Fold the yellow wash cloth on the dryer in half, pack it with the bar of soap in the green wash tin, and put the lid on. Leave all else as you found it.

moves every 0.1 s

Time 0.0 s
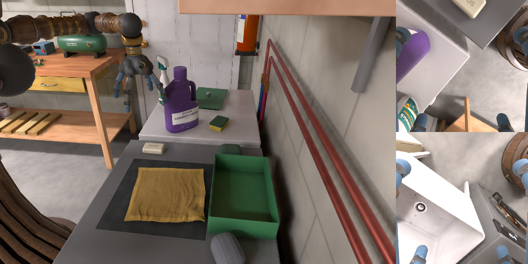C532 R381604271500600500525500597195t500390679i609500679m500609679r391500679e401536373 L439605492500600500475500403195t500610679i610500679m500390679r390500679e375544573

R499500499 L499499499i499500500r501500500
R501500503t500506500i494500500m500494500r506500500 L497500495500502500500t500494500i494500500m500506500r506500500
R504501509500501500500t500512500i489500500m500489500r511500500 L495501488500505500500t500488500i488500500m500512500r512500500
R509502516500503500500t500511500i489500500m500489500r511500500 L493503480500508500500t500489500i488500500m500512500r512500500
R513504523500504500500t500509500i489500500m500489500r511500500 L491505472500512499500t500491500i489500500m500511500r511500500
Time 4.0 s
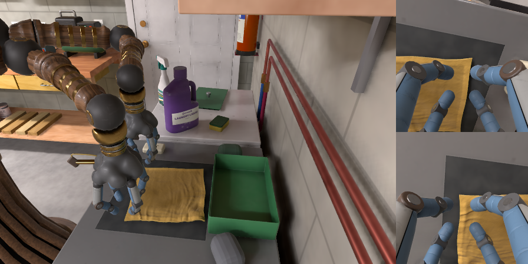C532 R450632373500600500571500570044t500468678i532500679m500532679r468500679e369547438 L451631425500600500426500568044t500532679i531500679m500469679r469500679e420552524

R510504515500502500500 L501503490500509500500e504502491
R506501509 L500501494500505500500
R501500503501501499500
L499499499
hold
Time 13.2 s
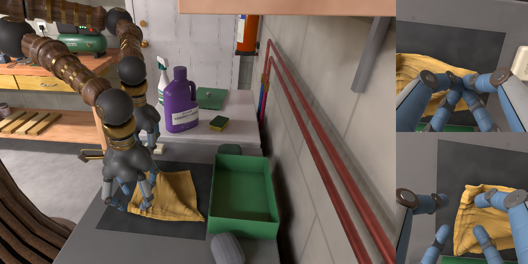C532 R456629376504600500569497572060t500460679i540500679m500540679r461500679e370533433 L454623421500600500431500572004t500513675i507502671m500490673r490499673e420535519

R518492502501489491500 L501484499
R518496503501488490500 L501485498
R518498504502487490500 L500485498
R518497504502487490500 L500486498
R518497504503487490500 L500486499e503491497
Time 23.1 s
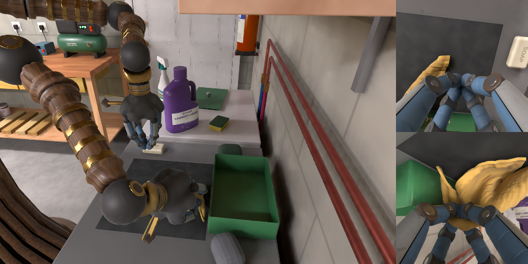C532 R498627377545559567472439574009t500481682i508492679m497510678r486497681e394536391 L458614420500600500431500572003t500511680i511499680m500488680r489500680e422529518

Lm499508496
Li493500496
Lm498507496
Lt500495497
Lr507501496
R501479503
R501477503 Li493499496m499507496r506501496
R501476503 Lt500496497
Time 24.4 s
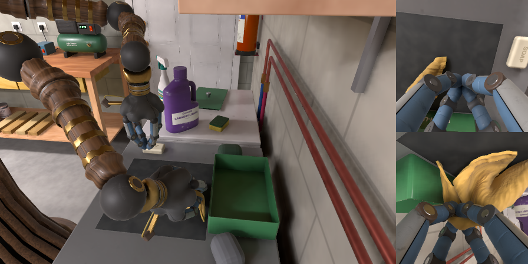C532 R498625377545560566472439574009t500479683i508490678m496508677r488498681e394535392 L458614420500600500431500572003t500512679i511500680m499489680r489501680e422529518

R500478504
R501477504 Lm498506497
R501476504 Lr506501497
R501474504
R501475504 Li494499497
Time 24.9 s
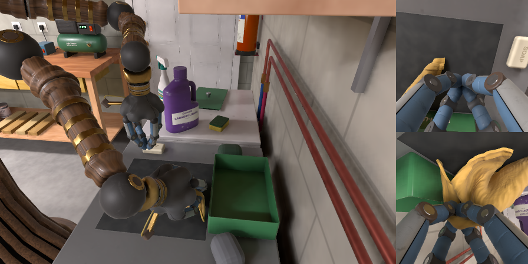C532 R498624377545560566472439574009t500479683i508489678m496507676r488497681e394534393 L458614420500600500431500572004t500512679i511500680m499489680r488501680e422529518

hold
Ri463511470 Lt500496498
Lm499505497
Lr505501497
R501475504 Li495499497
R501473504
R501472504 Lm499505497
R501472505
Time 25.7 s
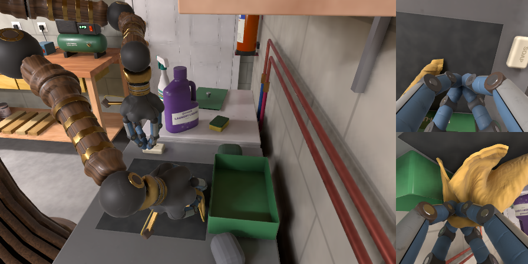C532 R497623376545560566472439574009t500478684i508488678m497506676r488496681e394533393 L458614420500600500431500572004t500512679i511500679m499488680r488501679e422529518

hold
Lt500502500i501499500m499499500r499501500
Rm503470476 Lt500499500i500499500m499502500r502501500
Lt500499499
Li498499499m500503499
R501472504m503471475 Lt500498499i498499499
R501471504
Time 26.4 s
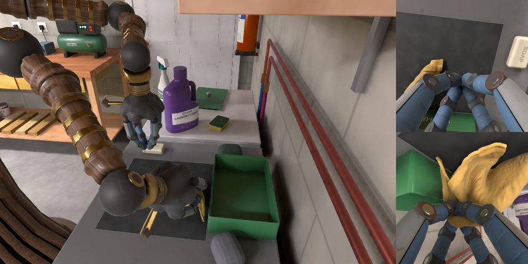C532 R497622376544560566473439574009t500477684i508487678m497505676r488496681e394533393 L458614420500600500431500572005t500513679i512499680m499488680r488501680e422529518

R502470505 Li502499499
R502470505t500541474 Li501499499
R501471505m503472477 Li502499500m499503499
Li502499500
Li502499500m499500499r500501499
Lr500501498
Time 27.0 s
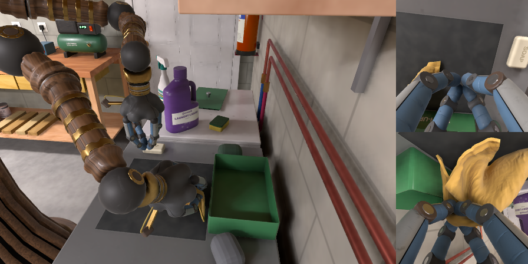C532 R497621376544561566473439574009t500476685i508486678m497504674r489495681e394532394 L458614420500600500431500572005t500513679i515498679m499488680r488501680e422529518

Lt500499499i501500500
Lt500500497i496501497m499505496r505501496
Li495501498
Li495501498m499505497
hold
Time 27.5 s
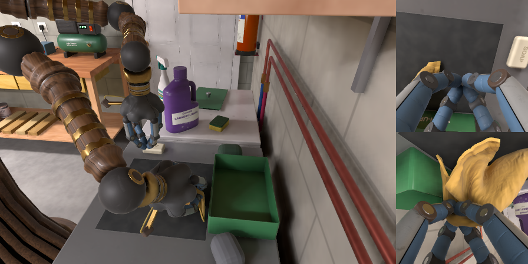C532 R497621376544561566473439574009t500476685i508486678m497504674r489495681e394532394 L458614420500600500431500572005t500514677i513499678m498490678r488502678e422529518

L498498500500501498500t500503501i502500500m499499500r500500499
L500499500500504496500t500517502i516500501m499483502r484500501
L501500500499507494500t500525501i529500501m499473501r469500501
L502502501499509493500t500525500i530500501m500467501r468499501
L503503501498510492500t500518499
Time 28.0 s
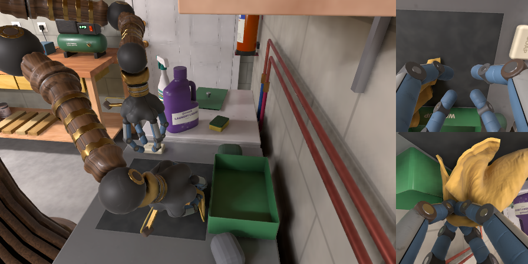C532 R497621376544561566473439574009t500476685i508486678m497504674r489495681e394532394 L460615420507600499438505578051t500537678i535499679m497467679r464502679e421529520

L504502501498510491500t500509500i510500500m501487500r490499500
L504502500498511490500r497499500
L505502501497511491500m501499500
L504502501497511491500m501500500e496503508
L504502501497511491500t500499500e496502508
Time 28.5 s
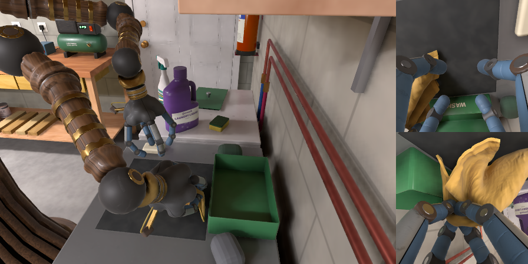C532 R497621376544561566473439574009t500476685i508486678m497504674r489495681e394532394 L465618420523597491458518589072t500546679i545499679m499454679r454501679e418530525

L504502501496511492500r501499500
L505502501496511492500t500499500i499501500m501501500
L505503502496511492500
L504503502495512492500
L504502502495512492500
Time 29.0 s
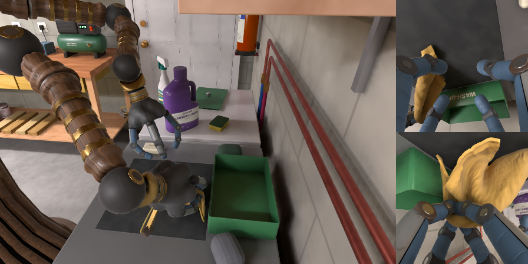C532 R497621376544561566473439574009t500476685i508486678m497504674r489495681e394532394 L470621420533592478481529594071t500545678i545500679m500455679r455500679e413532533

L505502502495512492500
L505502501495512492500e492506510
L505502501495512493500e493504509
L504502502495511494500e494504507
L502501502495508495500
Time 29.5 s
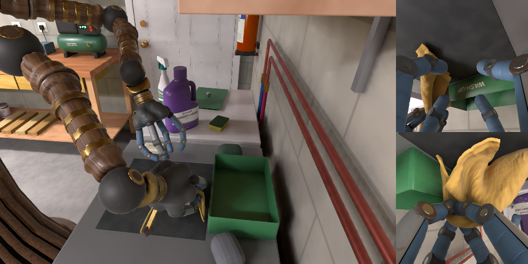C532 R497621376544561566473439574009t500476685i508486678m497504674r489495681e394532394 L474623421538585463507538592070t500545678i544500679m500455679r455500679e408535541

L500499501497505497500
hold
L497497500500500499500
hold
hold
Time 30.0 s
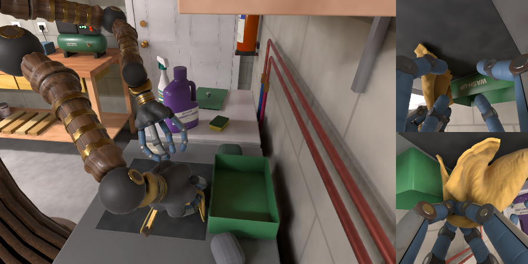C532 R497621376544561566473439574009t500476685i508486678m497504674r489495681e394532394 L475624421539582459512540591070t500545678i544500679m500455679r455500679e406536542

hold
hold
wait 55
R501473505 L495500492499501499500
R501474505 L493502482498501498500
R501476504 L491504474497501497500
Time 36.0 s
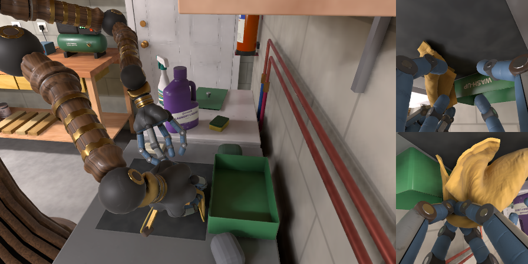C532 R497621377544561566473439574009t500476685i508486678m498504674r489495680e394532394 L475625415540581457514542590070t500545678i544500679m500455679r455500679e407538541

R501477504 L489506470496501497500
R501478505 L489507468495501496500
R501480505 L490506468495501496500e503526479
R501481504 L491507469496501496500e504523477
R501481504 L494508472497500496500
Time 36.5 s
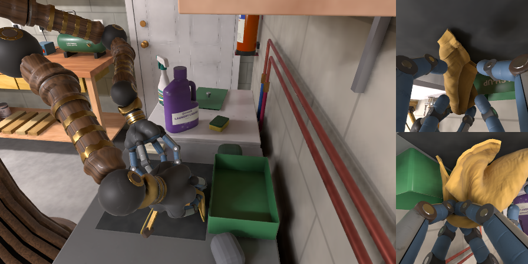C532 R497622377545560566472439574008t500476684i508487678m498504674r489495680e394533393 L471630398543575450518547586070t500545678i544500679m500455679r455500679e408552532

R501481504 L498509478
L502510485499500499500
L504510488
L505511490499500499500
L505510491
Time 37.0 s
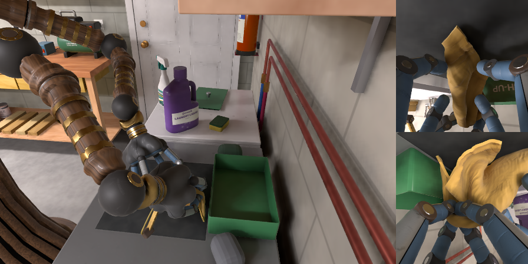C532 R498622377545560566472439574008t500476684i508487678m498504674r489495680e394533393 L474637390545573449519548585070t500545678i544500679m500455679r455500679e409559523

L504509492
L501504495
hold
L497497500
Lt500498500i498500500m500503500r503500500
R501481504 Lt500496500i496500500m500505500r505500500
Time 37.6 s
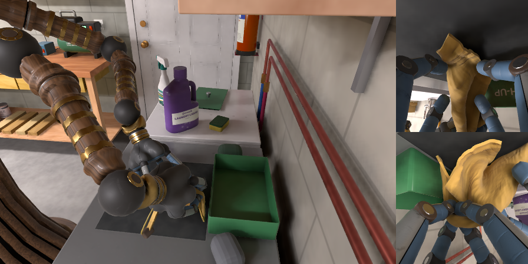C532 R498622377545560566472439574008t500476684i508487678m498504674r489495680e394533393 L476639388545573449519548585068t500544678i544500679m500457679r456500679e409561520

Li496500500r505500500
Lt500496500i495500500m500505500r505500500
Lt500496500i495500500m500505500r505500500
Lt500496500m500505500r505500500
Lt500496500i495500500m500505500r505500500
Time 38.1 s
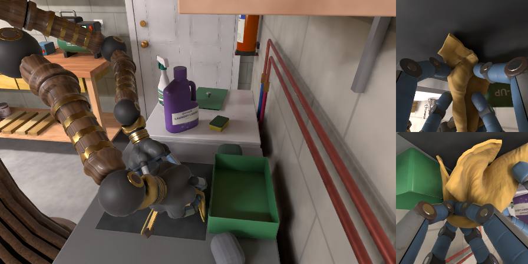C532 R498622377545560566471439574008t500476684i508487678m498504674r489495680e394533393 L476639388545573449519548585054t500538678i537500679m500464679r464500679e409561520

Lt500496500i495500500m500505500r505500500
Lt500496500i495500500m500505500r505500500
Lt500496500i495500500m500505500r505500500
Lt500496500i495500500m500505500r505500500
Lt500496500i495500500m500505500r505500500
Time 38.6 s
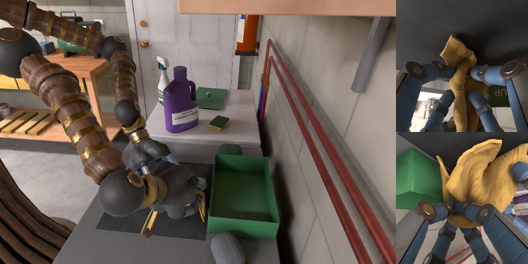C532 R498622377545560566471439574008t500476684i508487678m498504674r489495680e394533393 L476639388545573449519548585041t500532678i530500679m500471679r471500679e409561520

Lt500496500i495500500m500505500r505500500
Lt500496501i495500500m500506500r506500500
Lt500496501i495500500m500506500r506500500
Lt500495500i495500500m500506500r506500500
Lt500494500i495500500m500506500r506500500
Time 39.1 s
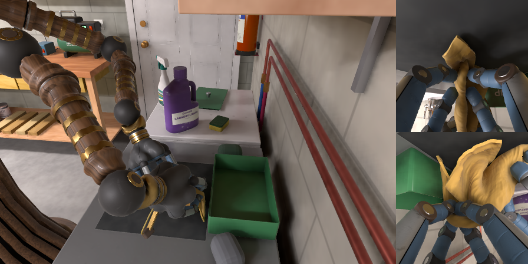C532 R498622377545560566471439574008t500476684i508487678m498504674r489495680e394533393 L476639388545573449519548585026t500525679i523500679m500479679r479500679e409561520

Lt500494500i494500500m500506500r506500500
Lt500494500i494500500m500506500r506500500
Lt500494499i494500499m500507499r507500499
Lt500494499i494500499m500507499r507500499
Lt500494500i494500500m500508499r508499499
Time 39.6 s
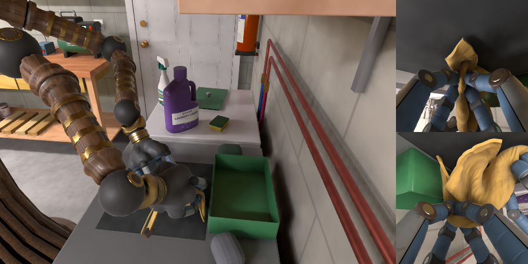C532 R498622377545560566471439574008t500476684i508487678m498504674r489495680e394533393 L476639388545573449519548585013t500517679i517499680m501485681r485502681e409561520

Lt500494500i494500500m499508499r508498499
Lt500493499i492501499m498510498r509498498
Lt500492498i495501498m498505497r510498499
Lt500492496i488502494m498514493r513498493
Lt500481489i472502483m497530482r529498481
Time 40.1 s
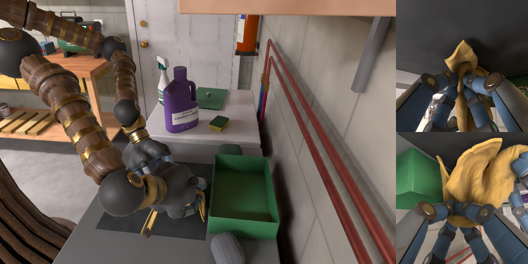C532 R498622377545560566471439574008t500476684i508487678m498504674r489495680e394533393 L476639388545573449519548585007t500513681i515497681m503487682r489503682e409561520

Lt500473481i460503471m497543469r541498468
Lt500470479i456503466m497545465r544496464
Li457503467
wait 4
L496497500
hold
L496497501
hold
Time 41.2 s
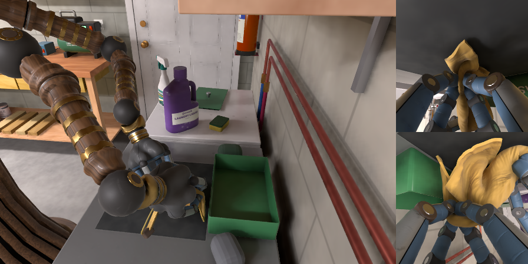C532 R498622377545560566471439574008t500476684i508487678m498504674r489495680e394533393 L475639389545573449519548585004t500512680i514497681m503489681r489504681e409561521

hold
L498498499
L499497500499500500500
L500493502498500502500
L502490505496499503500
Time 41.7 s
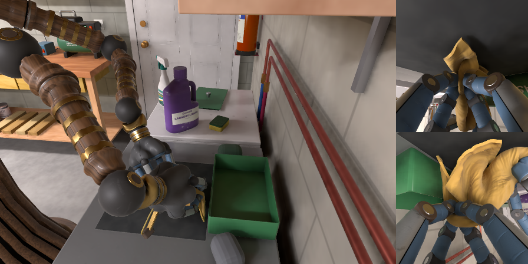C532 R498622377545560566471439574008t500476684i508487678m498504674r489495680e394533393 L476638389543573447518551584004t500512680i514497681m503489681r489504681e409561521

L504487507493498504500
L505486508492497504500
L505485508492497504500
L505485507492497504500
L506485508491497504500
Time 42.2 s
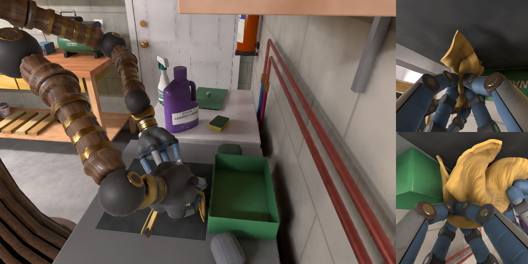C532 R498622377545560566472439574008t500476684i508487678m498504674r489495680e394533393 L480631393541568439509564576003t500512680i514497681m503489681r489504681e406559528

L505485507491498504500
L506485507491497505500e504487505
L506485505491497506500r543496465
L508485503491498507500
L509484502490499508500
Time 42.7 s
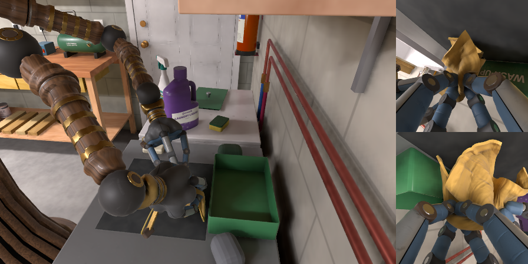C532 R498622377545560566472439574008t500476684i508487678m498504674r489495680e394533393 L485624396537561429497577564003t500512680i514497681m503489681r489503681e407553532

L510483501490499509500e517469494
L510483501491498509500e510485493
L510482500491498509500e500509494
L510482500490498509500e493526494
L509482500489497510500e490533492
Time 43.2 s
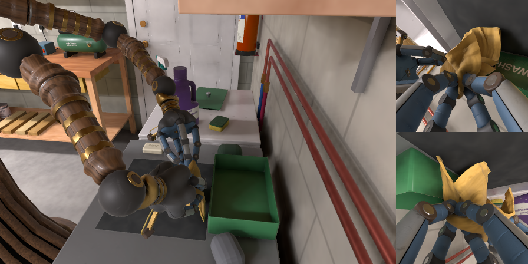C532 R498622377545560566472439574008t500476684i508487678m498504674r489495680e394533393 L493615396530552420480585549003t500512679i514497681m504489681r489503681e409549532

L510482499488497510500e490534489
L510483499489497509500e492532486
L509484497490498509500e495528483
L508485495490498510500e499522480
L507486492491499510500
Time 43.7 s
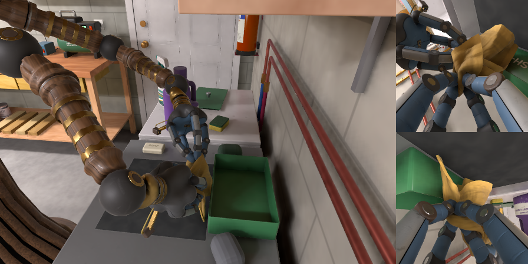C532 R498622377545560566472439574008t500476684i508487678m497504674r489495681e394533393 L499608394523541412462587531003t500511679i515497681m504489681r490503681e405561528

L507486492492500510500
L507486492492499510500
L508485492492499510500
L509484491492499510500
L509483491492498510500
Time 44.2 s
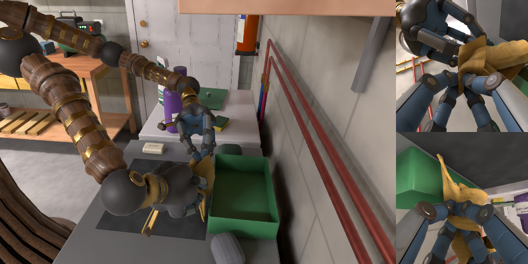C532 R498621377545560566473438574009t500476684i507487678m495504675r488495681e394533393 L503604388515534407445581521002t500512679i515498681m505490681r490503681e407566518

L509482492492498509500
L508483494493498508500m495542466
L507484495494498506500
Li456502466
L500493499498498500500
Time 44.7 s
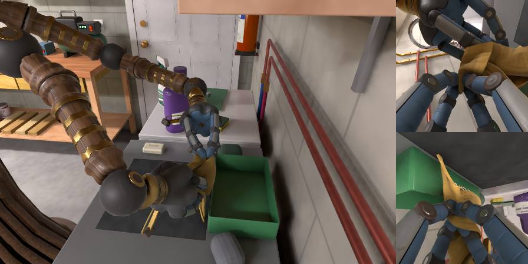C532 R498622376545560567473438574008t500476684i507488678m494504675r487495681e394533393 L506600386511528405436575514002t500512679i515498681m505490681r490504681e410567511

hold
hold
hold
hold
R498481505 L497485500
R498479505 L494478501e504492503
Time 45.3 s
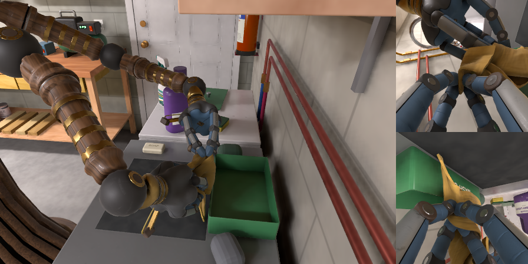C532 R498621376545560567473438574008t500476684i507488678m493504675r487495682e394532393 L505598386512527405436575514002t500512680i515498681m505490681r490504681e409567512

R498478505 L493474502e504490505
R498477505 L493474502e503492503
L495479502
hold
R498479506r544506465
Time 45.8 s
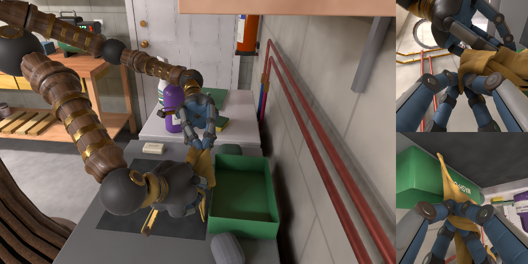C532 R498620376544560567474438574009t500476685i507488678m492504674r487494682e394532393 L503594387512528405435575514002t500512680i515498681m504490681r489505681e409563518

hold
hold
R498477506 L497484500
R498476506 L494479500
R498475506 L493476500
R498475506 L494476500
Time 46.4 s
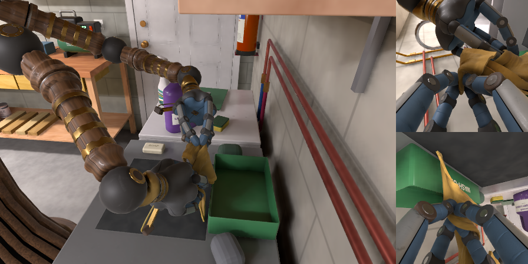C532 R498619376544560567474437573010t500475685i507488678m491504674r486494682e394531393 L501590387512529405435575514003t500512680i515498681m504490681r489506681e409562520

R498476506 L496480500
hold
Rt500543473
hold
hold
